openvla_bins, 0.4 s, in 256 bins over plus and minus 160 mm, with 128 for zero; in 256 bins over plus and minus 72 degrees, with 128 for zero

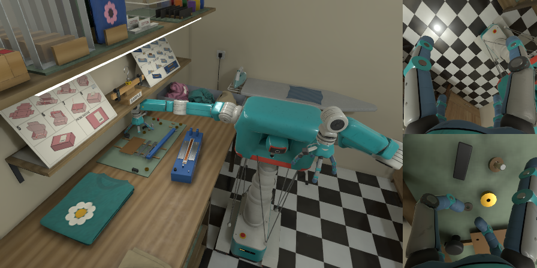R -421 -15 1593, -3 81 59, 27 57 -77, 26, tips 0 -20 111, 92 0 112, 0 20 111, -93 0 112. L 429 126 898, -4 82 58, -95 -21 23, 126, tips 0 73 123, 73 0 123, 0 -73 123, -73 0 123. Base. Camera 1773, 4 -81 -58

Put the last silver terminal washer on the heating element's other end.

128 134 133 128 128 128 53 128 128 128 128 128 128 128 128 128 127 128 127 128 128 128 128 128 128 255 128 128 128 128 128 128 128 128 128 128 128 128 128 128 128
